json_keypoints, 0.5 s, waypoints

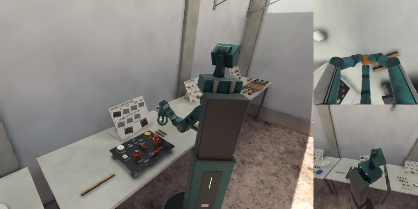R 493 271 64, 1 0 -100, -100 10 -1, 17, tips 0 -17 152, 14 8 152, -15 9 152. Base. Camera -894 360 899, 91 -2 -42, 0 -100 4
{"arm": {"points": [492.6, 270.9, 184.5, 511.5, 269.3, 64.6, 475.1, 272.9, 64.4], "thumb": [0.0, -16.5, 151.7], "index": [13.7, 7.9, 151.6], "middle": [-15.1, 8.7, 151.5]}, "base": [0.0, 0.0, 0.000]}

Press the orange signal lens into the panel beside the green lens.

{"arm": {"points": [402.8, 343.2, 221.4, 413.1, 346.1, 101.4, 392.6, 341.0, 101.4], "thumb": [0.0, 7.0, 137.7], "index": [-15.9, -9.6, 129.1], "middle": [14.9, -8.3, 129.5]}}
